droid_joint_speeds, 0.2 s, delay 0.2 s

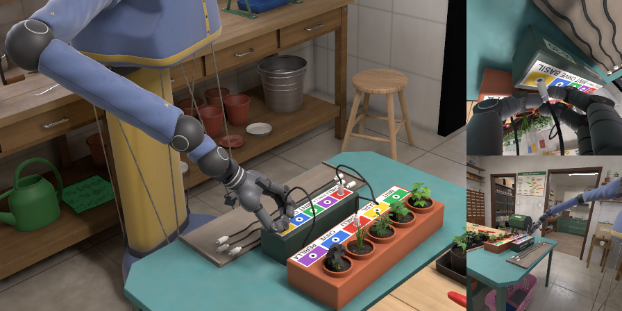R joints 87 76 -116 95 -21 11 9, 799 -555 894, 54 42 -73, -30 91 30, 0, tips 0 -13 158, 15 14 161, -15 1 156. Torso joints 790. Base. Camera 1501 -1843 1878, -49 73 -47, 85 52 -7

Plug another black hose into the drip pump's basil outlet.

[0.00, 0.00, 0.00, 0.02, -0.01, -0.05, -0.03, 1.00, 0.000, 0.054, -0.038, 0.000, -0.043, -0.039, 0.000, -0.039, -0.028, 0.000, 0.000, 0.000, 0.00]
